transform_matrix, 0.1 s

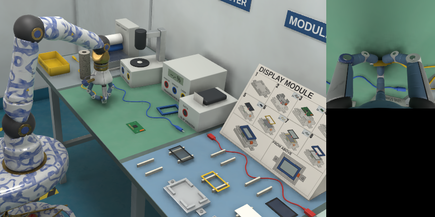R 422 111 6, 0 -1 -100, 15 99 -1, 15, tips 0 -16 131, 13 6 131, -14 8 132. Base. Camera -131 -1221 847, 47 72 -52, 86 -51 6
matrix: -0.989 0.149 -0.002 0.422 0.149 0.989 -0.006 0.111 0.001 -0.006 -1.000 0.006; gripper: 0.015; thumb: 0.000 -0.016 0.131; index: 0.013 0.006 0.131; middle: -0.014 0.008 0.132
base: 0.000 0.000 0.000

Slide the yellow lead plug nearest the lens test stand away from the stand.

matrix: -0.989 0.146 -0.003 0.422 0.146 0.989 -0.005 0.110 0.002 -0.005 -1.000 0.003; gripper: 0.013
